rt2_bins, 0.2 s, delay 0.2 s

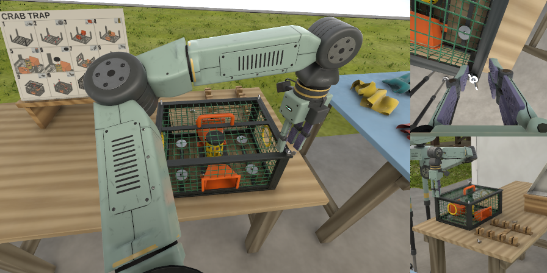R 468 -375 187, 0 0 -100, -2 -100 0, 35. Base. Head -24 44. Camera 231 -34 551, 66 -29 -69, -41 -91 0

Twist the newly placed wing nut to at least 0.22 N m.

0 127 129 128 128 128 128 200 128 128 128 128 128
